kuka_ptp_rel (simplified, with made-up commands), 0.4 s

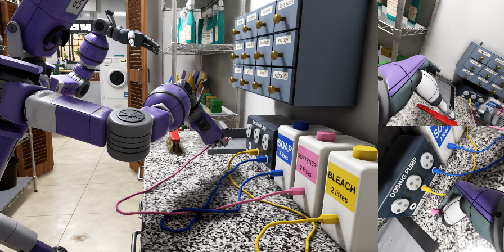R joints 105 39 -67 99 -134 83 -20, 666 -131 83, 63 55 -55, 20 -80 -57, 3, tips 17 36 124, 17 62 125, 6 45 63, -11 43 56. L joints 99 64 -8 105 91 -85 73, 499 276 388, 27 -81 -51, -95 -30 -2, 96, tips 15 12 123, 21 -106 124, 4 -106 125, -13 -107 122. Torso joints 344. Base. Camera 237 -1006 338, 33 92 -21, 94 -33 2

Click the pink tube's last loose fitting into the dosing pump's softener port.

R: PTP_REL {A1 1.70, A2 -11.62, A3 1.23, A4 -15.92, A5 -0.14, A6 3.10, A7 9.00}
R: GRIP(0.0)
R: SET_index({index_x 0.9, index_y -1.6, index_z -1.6})
L: PTP_REL {A1 0.05, A2 -0.03, A3 -0.05, A4 0.00, A5 -0.04, A6 -0.01, A7 0.02}
